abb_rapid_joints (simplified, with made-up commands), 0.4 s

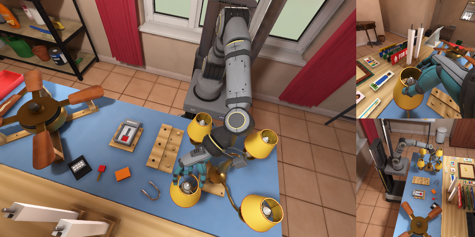R joints -4 15 10 97 122 -49 -44, 592 5 1034, 58 11 -81, 20 -98 0, 40, tips 13 4 105, 12 74 105, 6 38 53. Torso joints 498. Base. Camera 704 -23 1511, -54 -10 -83, -27 96 6
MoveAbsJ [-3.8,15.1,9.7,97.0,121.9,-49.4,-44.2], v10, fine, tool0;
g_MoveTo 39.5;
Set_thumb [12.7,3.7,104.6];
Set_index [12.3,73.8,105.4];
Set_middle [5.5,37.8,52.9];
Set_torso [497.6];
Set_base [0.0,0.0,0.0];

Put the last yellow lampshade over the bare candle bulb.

MoveAbsJ [-3.8,15.3,9.6,97.3,121.6,-49.1,-43.8], v10, fine, tool0;
g_MoveTo 38.4;
Set_thumb [13.5,2.5,104.7];
Set_index [12.7,74.9,105.4];
Set_middle [5.5,37.3,53.5];
Set_base [-0.1,0.1,0.0];
